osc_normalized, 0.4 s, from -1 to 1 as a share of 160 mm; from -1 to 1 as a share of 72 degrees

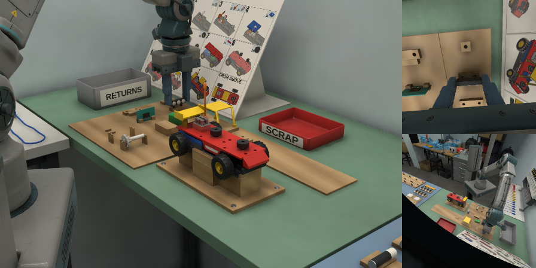R 530 -343 31, -1 0 -100, 52 -86 -1, 43. Base. Camera -752 -260 476, 92 -10 -39, -11 -99 -1

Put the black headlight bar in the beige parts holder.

[-0.001, -0.010, -0.004, 0.000, 0.000, 0.000, 0.40, 0.000, 0.000, 0.000]
